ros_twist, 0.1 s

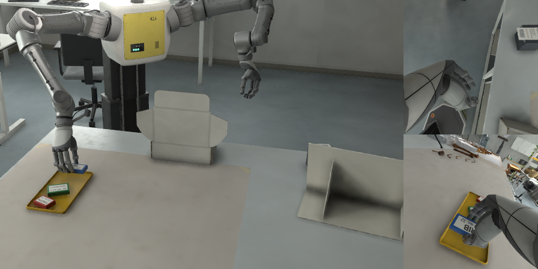R 580 -550 60, 17 18 -97, 72 -69 0, 40, tips 14 23 134, 24 80 135, 7 80 135, -12 80 131. L 593 248 200, 25 -57 -78, -12 -82 56, 24, tips 15 -30 134, 25 -71 136, 6 -71 135, -11 -71 131. Base. Camera 2143 -1066 975, -74 52 -44, 56 83 3

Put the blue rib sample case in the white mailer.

right_twist: {linear: {x: 0.000, y: 0.100, z: 0.195}, angular: {x: 0.00, y: -0.01, z: -0.57}}
right_gripper: {position: 0.026}
right_thumb: {thumb_x: 0.000, thumb_y: 0.000, thumb_z: 0.000}
right_index: {index_x: 0.000, index_y: 0.000, index_z: 0.000}
right_middle: {middle_x: 0.000, middle_y: 0.000, middle_z: 0.000}
right_ring: {ring_x: 0.000, ring_y: 0.000, ring_z: 0.000}
left_twist: {linear: {x: -0.004, y: 0.002, z: 0.002}, angular: {x: 0.00, y: 0.00, z: 0.00}}
left_gripper: {position: 0.024}
left_thumb: {thumb_x: 0.000, thumb_y: 0.000, thumb_z: 0.000}
left_index: {index_x: 0.000, index_y: 0.000, index_z: 0.000}
left_middle: {middle_x: 0.000, middle_y: 0.000, middle_z: 0.000}
left_ring: {ring_x: 0.000, ring_y: 0.000, ring_z: 0.000}
cmd_vel: {linear: {x: 0.000, y: 0.000}, angular: {z: 0.00}}
